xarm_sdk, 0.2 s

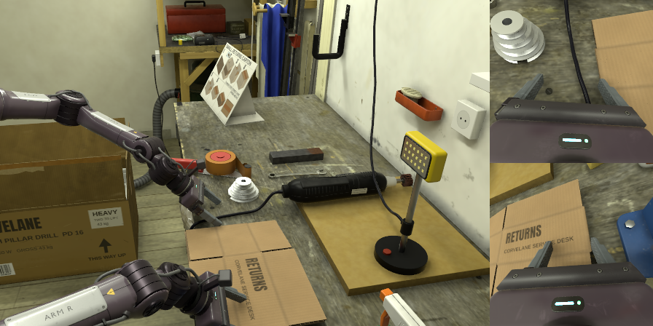R 671 -254 52, 72 13 -69, -5 -97 -23, 74. L 686 182 16, 70 -11 -70, -15 -99 0, 106. Base. Camera 530 -867 765, 20 85 -48, 98 -22 1
right.set_servo_cartesian([671.2, -254.2, 52.5, -161.4, -43.6, -15.8])
right.set_gripper_position(569)
left.set_servo_cartesian([685.7, 182.0, 15.5, -179.9, -45.3, -8.6])
left.set_gripper_position(821)
base.move(0.0, 0.0, 0.0)

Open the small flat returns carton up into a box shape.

right.set_servo_cartesian([671.8, -239.0, 67.6, -158.0, -42.9, -16.2])
right.set_gripper_position(537)
left.set_servo_cartesian([688.1, 175.8, 9.2, -179.8, -44.9, -9.0])
left.set_gripper_position(848)
base.move(0.1, 0.1, 0.0)
